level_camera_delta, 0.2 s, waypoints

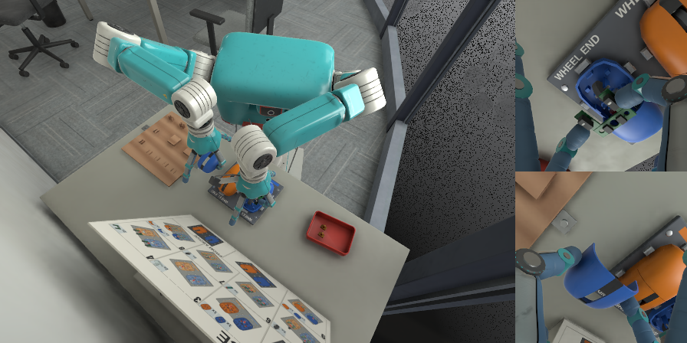R -123 573 400, 0 100 0, 79 1 -61, 51, tips 0 -31 123, 87 0 115, 0 33 123, -87 0 115. L 1 596 295, 1 100 1, -80 0 60, 34, tips 0 24 111, 87 0 116, 0 -23 111, -88 0 115. Base. Camera 644, 2 84 53, 100 -2 0

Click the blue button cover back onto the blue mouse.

R500500500500500500485t500504499i500500500m500495499r500500500 L497506504500501500485t500499499i504500496m500503499r501500500 B500500500
